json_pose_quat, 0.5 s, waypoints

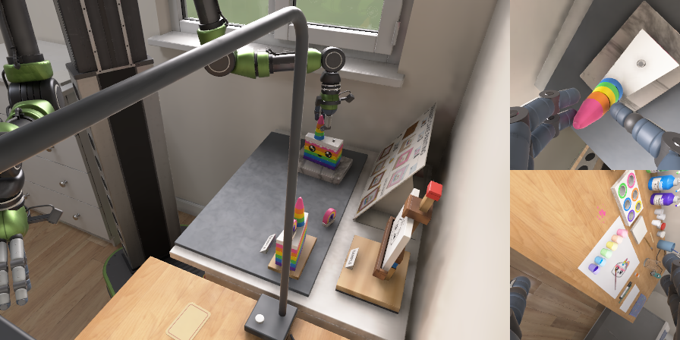R 565 -386 296, 62 -19 -76, 77 -1 64, 126, tips 0 -75 146, 12 74 147, -12 74 147. L 296 566 202, -36 19 -91, 81 -43 -41, 30, tips 0 24 145, 12 -23 146, -12 -23 147. Base. Camera 1114 -273 835, -67 45 -59, 56 83 0
{"right": {"position": [0.565, -0.386, 0.296], "rotation": [0.299, 0.689, 0.636, 0.177], "gripper": 0.126, "thumb": [0.000, -0.075, 0.146], "index": [0.012, 0.074, 0.147], "middle": [-0.012, 0.074, 0.147]}, "left": {"position": [0.296, 0.566, 0.202], "rotation": [0.179, -0.838, -0.505, 0.107], "gripper": 0.030, "thumb": [0.000, 0.024, 0.145], "index": [0.012, -0.023, 0.146], "middle": [-0.012, -0.023, 0.147]}, "base": [0.000, 0.000, 0.000]}

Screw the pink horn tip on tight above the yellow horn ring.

{"right": {"rotation": [0.298, 0.689, 0.636, 0.177]}, "left": {"position": [0.295, 0.573, 0.202], "rotation": [0.096, -0.444, -0.872, 0.183]}}
